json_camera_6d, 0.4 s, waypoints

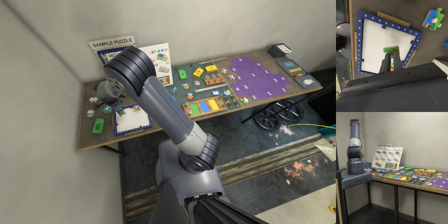R -307 -1 730, 0 46 89, -76 -57 30, 10. Base. Camera 732, 0 -47 -88
{"arm": {"position": [-0.307, -0.001, 0.730], "rotation": [-0.649, 0.675, -0.351, -0.761, -0.573, 0.303], "gripper": 0.010}, "base": [0.000, 0.000, 0.000]}

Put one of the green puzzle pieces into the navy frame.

{"arm": {"position": [-0.315, 0.043, 0.709], "rotation": [-0.113, 0.879, -0.463, -0.994, -0.098, 0.058], "gripper": 0.006}, "base": [0.000, 0.000, 0.000]}
